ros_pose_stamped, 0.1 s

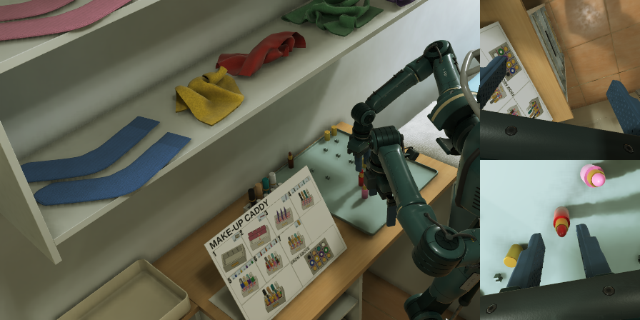R 232 -482 95, 0 0 -100, 82 57 -1, 36. L 351 -32 330, 0 0 -100, 0 100 0, 110. Base. Camera 799 1001 1362, -8 -79 -61, -98 19 -12
right_pose: {position: {x: 0.2320, y: -0.4817, z: 0.0946}, orientation: {x: -0.461, y: -0.887, z: 0.002, w: 0.002}}
right_gripper: {position: 0.0358}
left_pose: {position: {x: 0.3510, y: -0.0325, z: 0.3302}, orientation: {x: 0.000, y: 1.000, z: 0.000, w: 0.000}}
left_gripper: {position: 0.1100}
base: {forward: 0.0000, left: 0.0000, turn_left: 0.000}

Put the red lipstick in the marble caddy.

right_pose: {position: {x: 0.2328, y: -0.4823, z: 0.0886}, orientation: {x: -0.461, y: -0.887, z: 0.002, w: 0.002}}
left_pose: {position: {x: 0.3512, y: -0.0325, z: 0.3304}, orientation: {x: 0.000, y: 1.000, z: 0.000, w: 0.000}}
base: {forward: 0.0000, left: 0.0001, turn_left: 0.000}
